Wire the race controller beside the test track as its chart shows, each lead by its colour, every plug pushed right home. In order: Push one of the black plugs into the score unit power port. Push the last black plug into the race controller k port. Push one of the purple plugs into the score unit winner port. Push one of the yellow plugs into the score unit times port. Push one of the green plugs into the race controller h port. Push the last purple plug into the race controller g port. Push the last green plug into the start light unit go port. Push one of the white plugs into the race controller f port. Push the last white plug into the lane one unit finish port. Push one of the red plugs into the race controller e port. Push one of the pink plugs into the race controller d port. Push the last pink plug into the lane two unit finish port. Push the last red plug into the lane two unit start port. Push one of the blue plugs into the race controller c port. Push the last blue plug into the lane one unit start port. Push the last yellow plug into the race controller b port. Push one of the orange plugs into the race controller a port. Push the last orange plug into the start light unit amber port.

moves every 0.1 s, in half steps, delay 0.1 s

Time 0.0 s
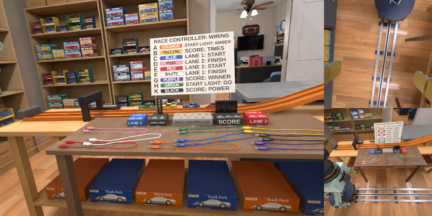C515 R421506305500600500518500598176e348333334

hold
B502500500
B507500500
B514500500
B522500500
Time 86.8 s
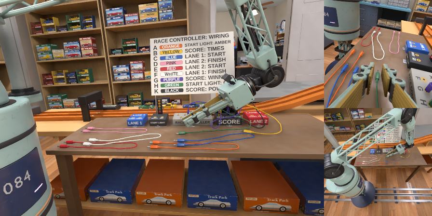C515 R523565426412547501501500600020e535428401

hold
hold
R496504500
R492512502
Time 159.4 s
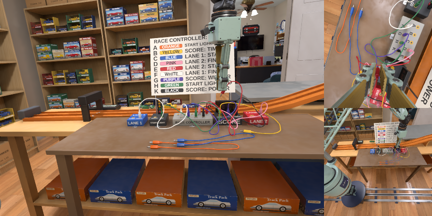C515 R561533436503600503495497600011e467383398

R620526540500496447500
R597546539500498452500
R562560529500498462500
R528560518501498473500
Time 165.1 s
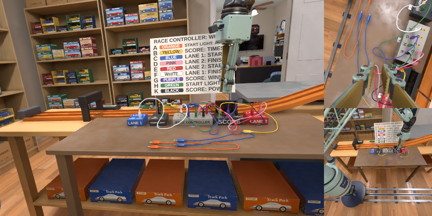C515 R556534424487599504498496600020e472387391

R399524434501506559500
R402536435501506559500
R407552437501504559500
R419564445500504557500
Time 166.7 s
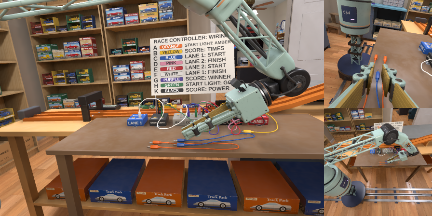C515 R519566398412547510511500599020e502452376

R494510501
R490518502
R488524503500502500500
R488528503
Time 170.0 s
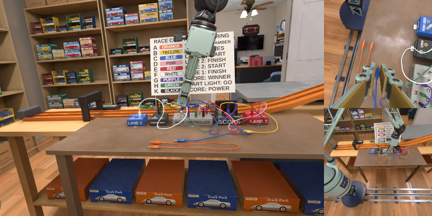C515 R516540418474597500509502600011e464376390

R515472581496488449500
R518480582497488451500
R519490579499490454500
R517494576502490462500
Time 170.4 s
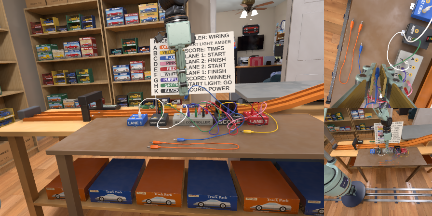C515 R519535435510599497501503600011e445361401

R516496574503490468500
R517496569502492475500
R521502574501494478500
R523506580499494478500
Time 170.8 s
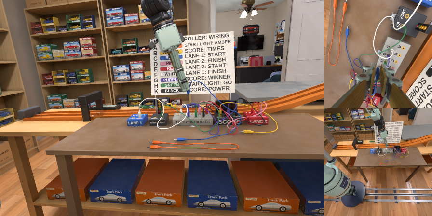C515 R523534451531595499495502600011e437359411

R522520576497494479500
R518536562497494479500
R516550543501496484500
R511552524504496489500
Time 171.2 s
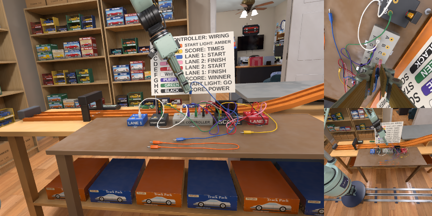C515 R526539466544590499491505599011e436365423

R505544506506498495500
R504530498506498499500
R503516497504500500500
hold
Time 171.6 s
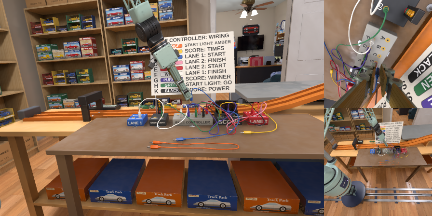C515 R527547468546589503490502599011e439371428

R502502499500500500500
hold
R500500500
R500506500
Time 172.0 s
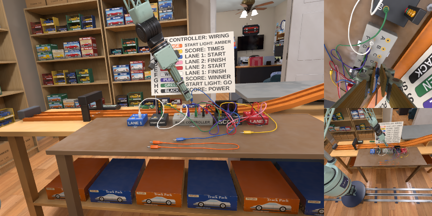C515 R527548468546589503490501600011e440372427

R500520500501500497500
R502536499
R502550499502500495500
R500550500502500495500
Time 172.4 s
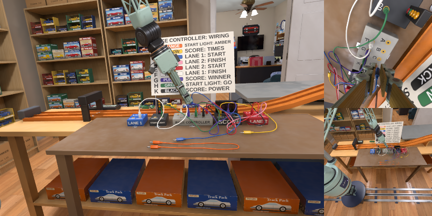C515 R527553468547588504490501600011e442374429

R501538502
R498524501
R500516500
R499514498
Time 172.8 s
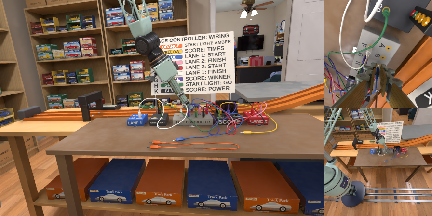C515 R527561468549587504490500600011e445381432

R499516498
R499518498
R499522498
R499522498
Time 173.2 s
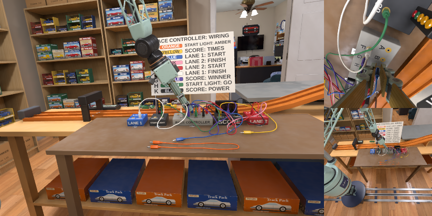C515 R527563468550587505490500600011e446382433

R499526498
R499520498499500503500
hold
hold
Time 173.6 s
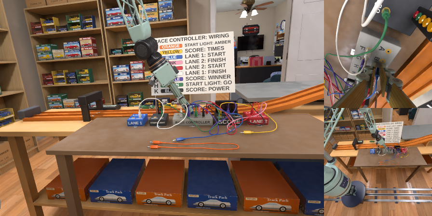C515 R527564468551586505490500600011e447384434

R499510498
R499504498500500504510
R499502498500500504509
hold
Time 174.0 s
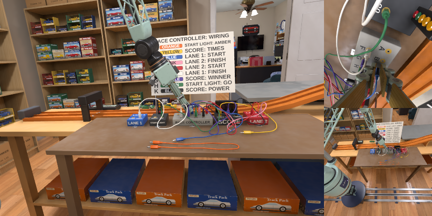C515 R527564468550587504490500600013e447383434

hold
R499498498500500500500
R499496498497500499500
R497490499495498498500
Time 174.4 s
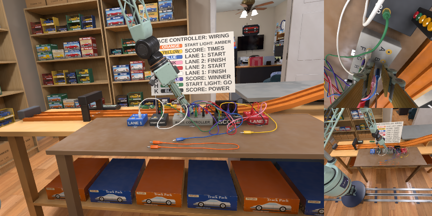C515 R527564468549587504490501600020e447383433

R496478502493496499500
R494466501490496502500
R493454499489496505500
R489448496490496507500
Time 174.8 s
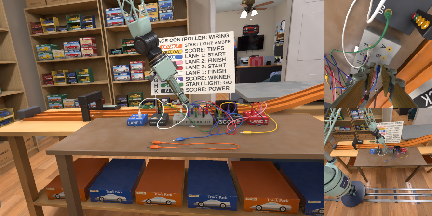C515 R526558468549587501487506599020e444380434

R489442494493494508500
R488444492496494511500
R488446484497496512500
R490448474497496512500
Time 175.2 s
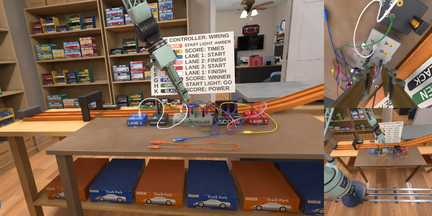C515 R523546466544590499483510598020e438371429

R490456463496496515500
R488464455497498517500
R488476450494500520500
R489482448493500523500
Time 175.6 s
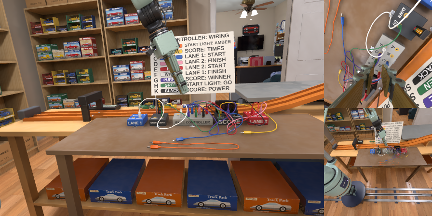C515 R521537458535594497480510597020e436363420

R488488446492500530500
R487492444492502535500
R487496447491504544500
R485502448492504550500
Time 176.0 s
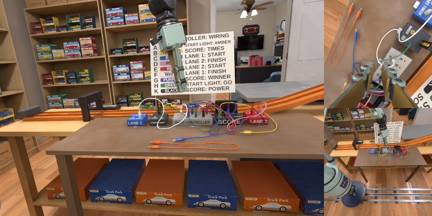C515 R518534447514599492478511597020e439362412

R482506447492506554500
R479510446492506554500
R478512448492506554500
R478510448493506556500
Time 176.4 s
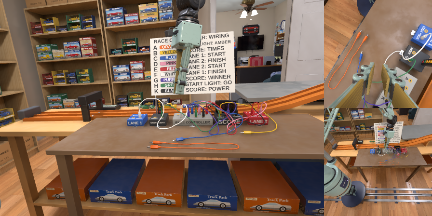C515 R514534436476596487477507597020e454373408

R479506446491506557500
R481502445491506557500
R481498445493506556500
R482496447493506556500
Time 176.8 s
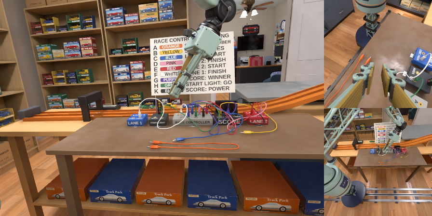C515 R510534426441579485479503598020e471393404

R485496452492504554500
R489498461494502549500
R490498469494502536500
R493500479494500525500
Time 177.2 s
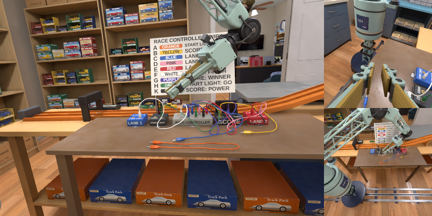C515 R508533417418555485481499598020e486415400

R495500489496500515500
hold
hold
hold
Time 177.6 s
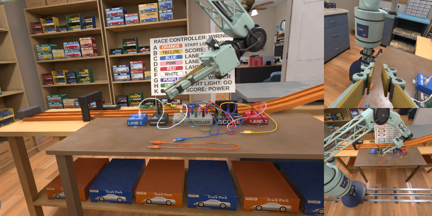C515 R507533415413547484482499598020e489424399

hold
hold
B503500500
B512500500
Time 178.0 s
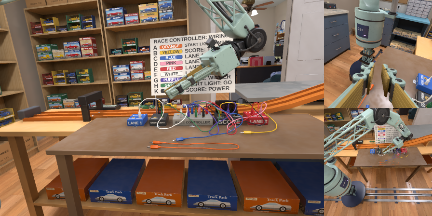C515 R507533415413547484482500598020e489424399

B525500500
B532500500
B529500500
B516500500
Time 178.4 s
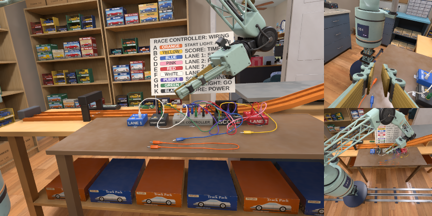C515 R518533413413547484481500598020e498424397

hold
hold
hold
hold
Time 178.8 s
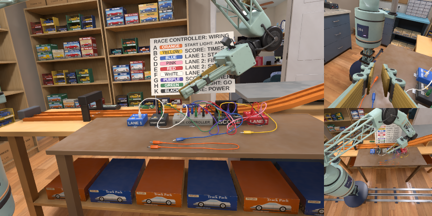C515 R520533413413547484482500598020e502424397

hold
R500514500
R500530500
R500558500
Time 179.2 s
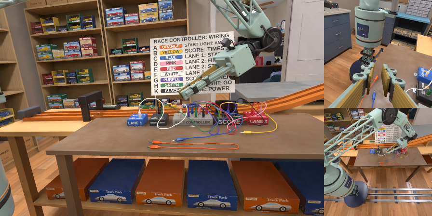C515 R520535413413547484481500598020e502425397

R498578501
R498594501
R498596501
R497584499
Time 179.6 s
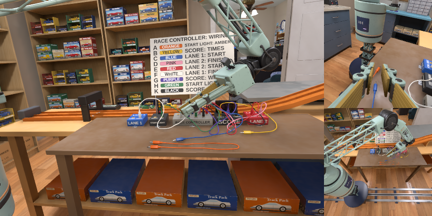C515 R519552413413546484481500598020e506437398

R500566500
R500542500
R500524500
R500508500
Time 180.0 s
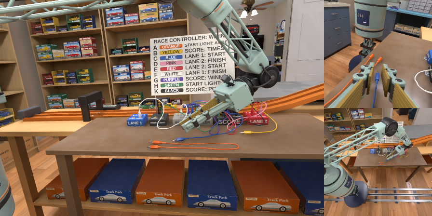C515 R519565413413546484481500598020e508448399

hold
hold
hold
hold
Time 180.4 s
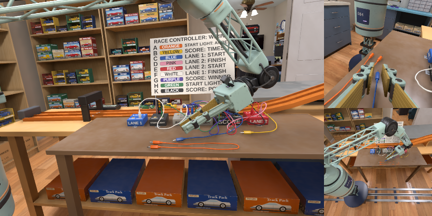C515 R519565413413547484481500598020e508448399

hold
R498500501
hold
hold
hold
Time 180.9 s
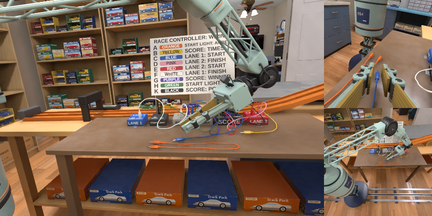C515 R519565413413547484481500598020e508448399

R497506499
R493512499
R489520501
R487526500
R489526501
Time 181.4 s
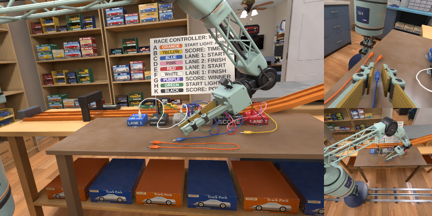C515 R518568413413547484481500598020e508449399

R493522499
R496516500
R497512499
hold
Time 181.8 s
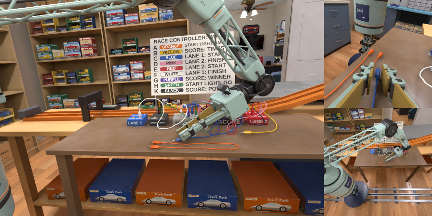C515 R516573413413547484481500598020e509451399

hold
R500498500499500498480
hold
hold
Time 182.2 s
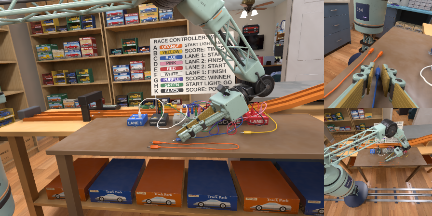C515 R516573413413547484481500598020e509451399

hold
hold
hold
hold
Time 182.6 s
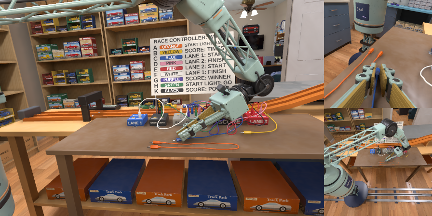C515 R516573413413547483481500598011e508451400

hold
R496498500498500496500
R489494501496500491500
R479486498493498479500
R473478499490498469500
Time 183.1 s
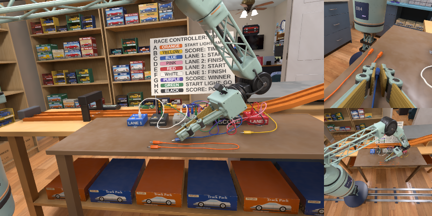C515 R514573412415550483482503598011e508448400

R470470501490496463500
R470464503489496461500
R471460504489496461500
R474456510490496459500
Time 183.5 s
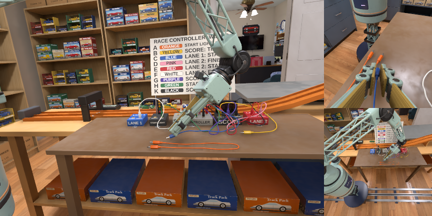C515 R507567413431568477483515597011e498421404

R479452516492494458500
R486448522490496454500
R492444526491498451500
R496444526493500451500
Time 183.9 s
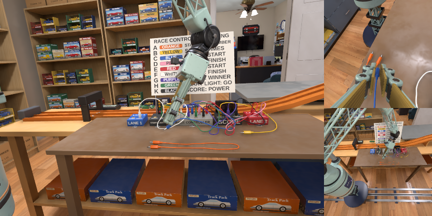C515 R503557416457585470487527595011e480392409

R497446528493502451500
R499448531495506452500
R498448534498508453500
R494452536501510455500
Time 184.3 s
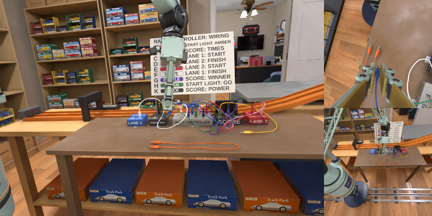C515 R502545422490594468502532595011e459370413

R491456542502512457500
R485464544505514463500
R481470549506514466500
R475480551508514470500
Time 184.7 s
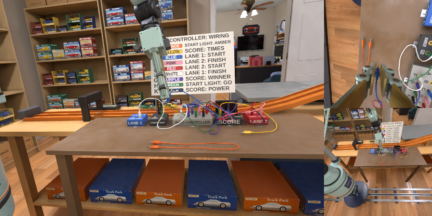C515 R500537431516594471520526595011e441357416

R471486553510512473500
R473492552511512475500
R472496550511514477500
R475500547512514479500
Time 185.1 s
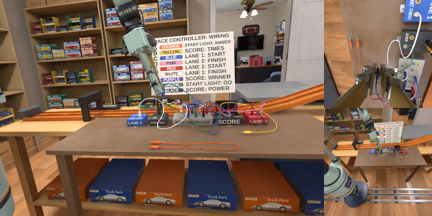C515 R494534442533591475533514593011e429353422

R481502540511510482500
R486502526509508487500
R490500518506504493500
R496500506504502498500
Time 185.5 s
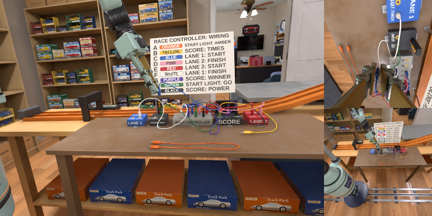C515 R490534450542588479541502591011e422353429

hold
R500500500
hold
hold
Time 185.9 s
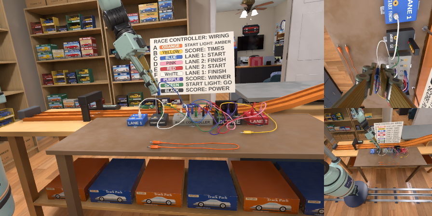C515 R489534451542588480541501591011e422352429

hold
hold
hold
R500500500499500498500
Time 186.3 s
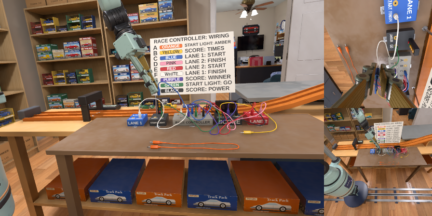C515 R489534451542588480541501591011e422353429

hold
hold
B498500500
B489500500
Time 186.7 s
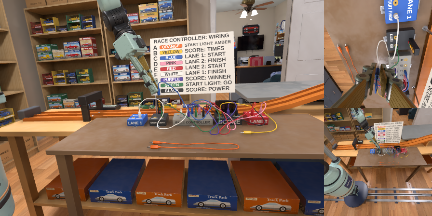C515 R489534451543588479541501591011e422353429

B476500500
B462500501
B451500501
B446500501
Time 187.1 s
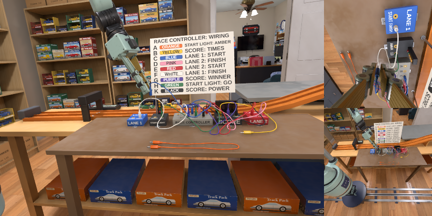C515 R478534453542588480541501591011e413353431

B447500501
B453500501
B463500500
R502500499501502502500 B476500500
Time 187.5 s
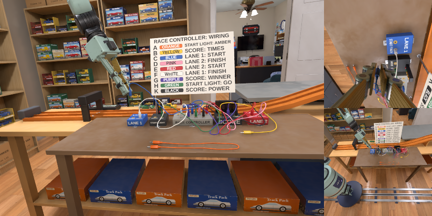C515 R455534457543588479541501591011e390353435

hold
hold
R502502499
hold
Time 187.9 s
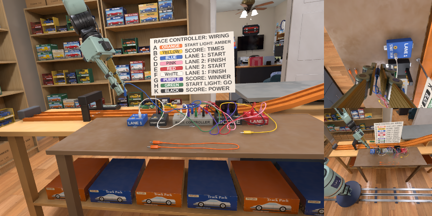C515 R452534458543588479541501591011e384353436

hold
hold
hold
R503500512502496499500
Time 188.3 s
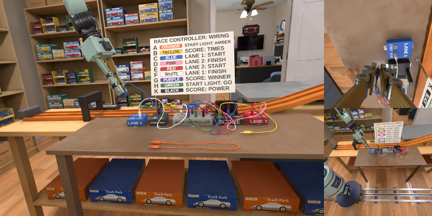C515 R452534458542588479541501591011e384353436

R505502524501492497500
R508506542503488497500
R512514554503482497500
R512530550501478497500
